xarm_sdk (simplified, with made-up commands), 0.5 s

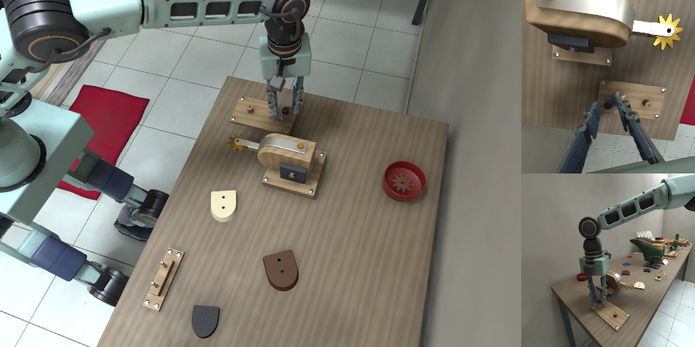R 541 349 52, 0 0 -100, -90 -44 0, 34. Base. Camera 734 -160 746, -23 41 -88, 92 38 -6
arm.set_servo_cartesian([541.0, 348.5, 51.6, -179.9, -0.1, -64.1])
arm.set_gripper_position(208)
base.move(0.0, 0.0, 0.0)

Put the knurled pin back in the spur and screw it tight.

arm.set_servo_cartesian([541.7, 348.7, 51.5, -179.5, -0.1, -64.1])
arm.set_gripper_position(0)
base.move(-0.1, -0.2, 0.0)
